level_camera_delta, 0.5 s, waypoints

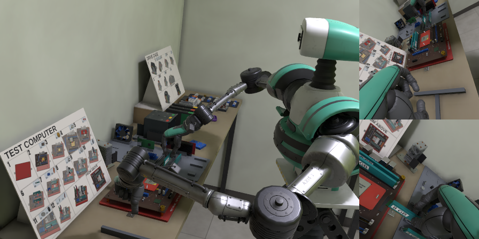R 23 652 1333, -5 100 3, -95 -6 32, 0, tips 16 39 125, 24 54 125, 8 54 126, -10 42 57, -20 38 54. L -68 598 865, 0 100 0, 15 0 -99, 8, tips 18 -30 107, 18 -64 108, 7 -44 74, -10 -41 66, -22 -39 60. Base. Camera 1565, 3 35 94, 100 -10 0

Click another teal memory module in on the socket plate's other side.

R494492382502498501499t503527488i497488495m498488494r500500499l501500501 L500500500500500500499t501500499i500500500m500500500l500499500 B500500500
